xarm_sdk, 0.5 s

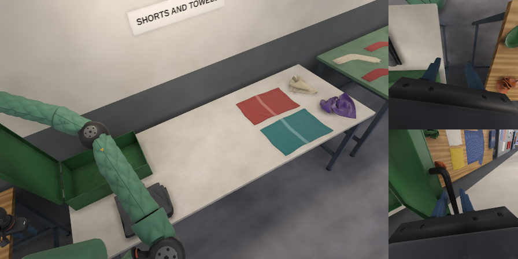R 865 340 669, 0 70 -71, 0 71 70, 30. L 514 331 281, 0 0 -100, 26 96 0, 58. Base. Camera -198 -326 1317, 63 -22 -75, -45 -89 -11
right.set_servo_cartesian([864.9, 340.2, 668.9, 135.4, -0.1, -179.9])
right.set_gripper_position(229)
left.set_servo_cartesian([514.0, 331.4, 280.5, 179.9, -0.2, 164.8])
left.set_gripper_position(450)
base.move(0.0, 0.0, 0.0)

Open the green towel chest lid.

right.set_servo_cartesian([865.6, 306.6, 689.3, 135.0, -0.3, -179.8])
right.set_gripper_position(260)
left.set_servo_cartesian([514.6, 332.6, 279.9, 180.0, -0.2, 164.7])
